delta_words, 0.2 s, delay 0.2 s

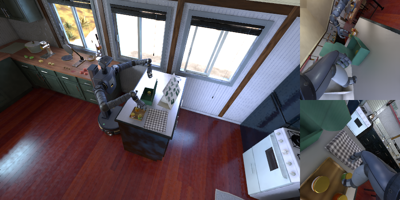R -46 1215 993, -3 99 -14, 97 0 -23, 64, tips 15 7 124, 24 86 125, 6 86 125, -10 40 66, -21 39 60. L 57 1162 1535, 35 89 -29, 31 18 93, 45, tips 15 -17 124, 21 -76 125, 4 -76 125, -12 -77 121, -28 -79 109. Base. Camera 1327, 3 73 68, 100 -4 0

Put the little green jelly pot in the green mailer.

R left 16 down 5 near 60 tipaway 0 open 1t500500500i500500500m500500500r500500500l500500500 L right 0 open 1t500499500i500500500m500501500r500500500l500500500
